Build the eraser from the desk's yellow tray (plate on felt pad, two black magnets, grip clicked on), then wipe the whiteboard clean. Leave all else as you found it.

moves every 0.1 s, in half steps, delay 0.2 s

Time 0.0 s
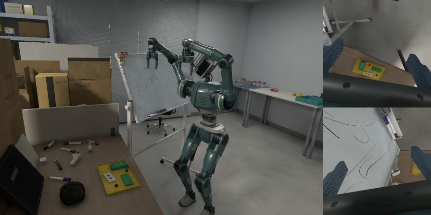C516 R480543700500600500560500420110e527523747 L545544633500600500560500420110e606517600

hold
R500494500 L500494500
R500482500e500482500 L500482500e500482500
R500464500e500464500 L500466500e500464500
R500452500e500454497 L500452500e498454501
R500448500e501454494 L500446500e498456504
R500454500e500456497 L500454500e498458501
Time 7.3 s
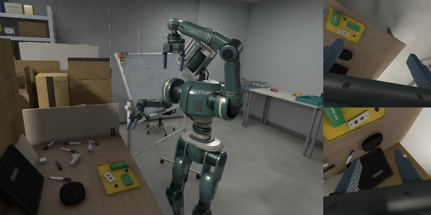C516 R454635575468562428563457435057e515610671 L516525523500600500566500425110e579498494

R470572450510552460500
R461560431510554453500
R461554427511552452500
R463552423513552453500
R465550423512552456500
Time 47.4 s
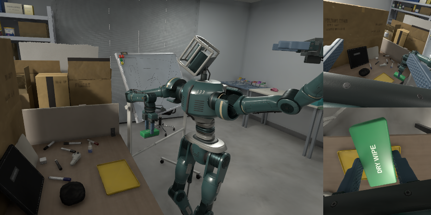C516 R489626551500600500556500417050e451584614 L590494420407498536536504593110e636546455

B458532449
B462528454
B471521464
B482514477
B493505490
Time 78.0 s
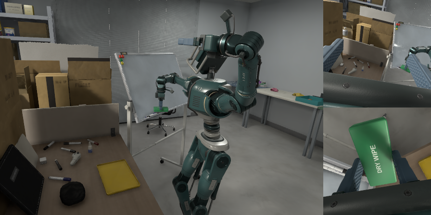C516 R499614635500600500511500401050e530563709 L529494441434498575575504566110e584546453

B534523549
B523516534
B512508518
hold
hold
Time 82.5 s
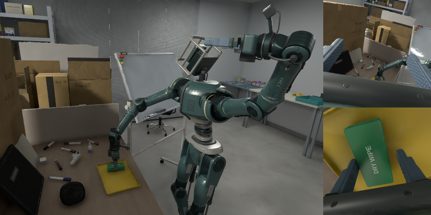C516 R431693554500600500530500404070e465599609 L541494416421497562562504579110e594546436

R513426500
R524414502e481444539
R537414503
R546428505
R544444505
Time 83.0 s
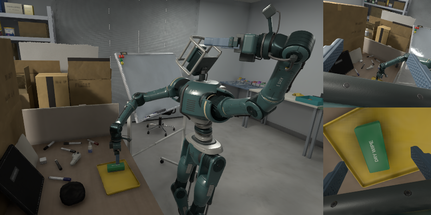C516 R435677555499600500530500404110e462590616 L541494416421497562562504579110e594546436

R535458504
R521480502
hold
hold
hold
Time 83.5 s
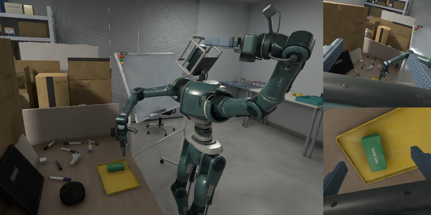C516 R444666555500600500529500404110e461583623 L541494416421497562562504579110e594546436

R500500500
hold
hold
R500500500
hold
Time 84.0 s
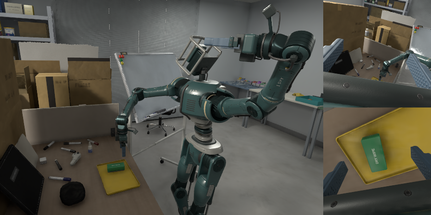C516 R444666555500600500529500404110e461583623 L541494416421497562562504579110e594546436

hold
hold
hold
hold
hold
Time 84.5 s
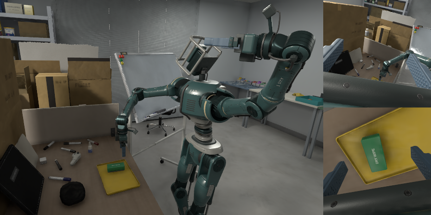C516 R444666555500600500529500404110e461583623 L541494416421497562562504579110e594546436

done
